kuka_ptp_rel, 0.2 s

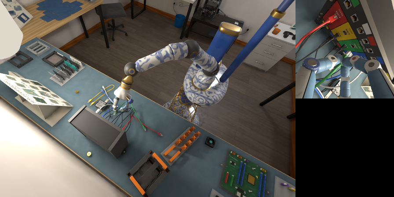R joints 43 43 -1 64 35 46 3, 638 -412 237, 63 -6 -77, 31 -90 32, 4, tips 0 -13 146, 2 2 141, -12 8 147. Torso joints 514. Base. Camera 896 -136 953, -49 -18 -85, -44 89 7

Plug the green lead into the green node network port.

PTP_REL {A1 0.48, A2 3.69, A3 0.37, A4 -2.81, A5 0.33, A6 -0.66, A7 -0.86}
GRIP(0.0)
